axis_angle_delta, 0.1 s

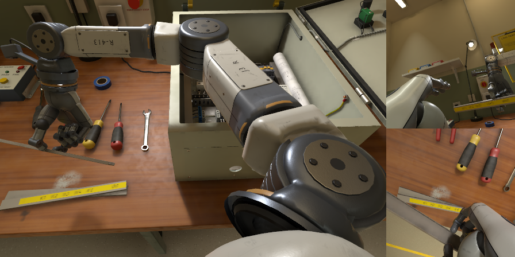R 460 -20 911, -40 82 -42, 17 -38 -91, 11, tips 17 28 107, 18 64 108, 6 45 63, -10 43 56, -22 42 51. L 403 175 929, 47 -80 -36, -50 10 -86, 96, tips 15 12 123, 21 -106 124, 4 -106 125, -13 -107 122, -28 -104 102. Camera 91 -55 1280, 42 -45 -79, -74 -68 0

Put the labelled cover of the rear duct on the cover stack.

right position: -0.2 0.6 1.4; rotation: 0.81 0.36 -0.46 7.7; gripper: 0.0; thumb: 0.0 0.7 -0.4; index: 0.2 -0.9 -0.5; middle: 0.0 0.0 0.0; ring: 0.0 0.0 0.0; little: 0.1 -0.1 0.1
left position: 1.4 -1.7 0.8; rotation: -0.17 -0.81 -0.55 8.1
